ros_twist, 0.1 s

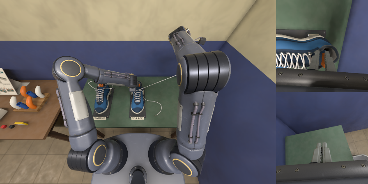R 504 -330 425, -9 -62 -78, -99 13 1, 3. L 549 41 188, 51 0 -86, 86 0 51, 13. Base. Head 0 54. Camera 48 2 802, 59 0 -81, 0 -100 0

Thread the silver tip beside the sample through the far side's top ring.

right_twist: {linear: {x: 0.000, y: 0.000, z: 0.000}, angular: {x: 0.00, y: 0.00, z: 0.00}}
right_gripper: {position: 0.000}
left_twist: {linear: {x: 0.000, y: 0.000, z: 0.000}, angular: {x: 0.00, y: 0.00, z: 0.00}}
left_gripper: {position: 0.013}
cmd_vel: {linear: {x: 0.000, y: 0.000}, angular: {z: 0.00}}
head: {pan: 0.00, tilt: 0.00}
